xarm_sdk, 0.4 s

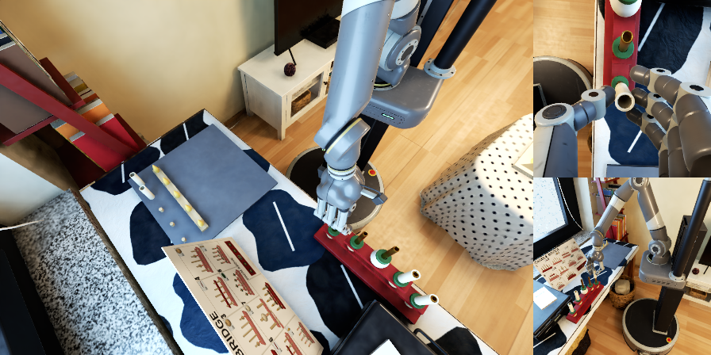R 491 116 193, 9 29 -95, 98 -20 4, 17, tips 0 -20 175, 30 18 178, 0 21 178, -30 17 178. Base. Camera 792 99 831, -39 -30 -87, -55 83 -4
arm.set_servo_cartesian([491.2, 115.8, 192.7, 177.8, -17.6, 79.3])
arm.set_gripper_position(97)
arm.move_thumb(0.0, -20.0, 175.5)
arm.move_index(30.3, 17.9, 177.6)
arm.move_middle(0.0, 20.7, 178.2)
arm.move_ring(-30.3, 17.3, 177.8)
base.move(0.0, 0.0, 0.0)

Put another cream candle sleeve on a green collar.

arm.set_servo_cartesian([490.5, 115.9, 140.4, 177.7, -17.6, 79.3])
arm.set_gripper_position(81)
arm.move_thumb(0.0, -19.0, 175.5)
arm.move_index(30.3, 17.9, 177.7)
arm.move_middle(0.0, 19.6, 178.2)
arm.move_ring(-30.3, 17.2, 177.8)
base.move(0.1, 0.0, 0.0)
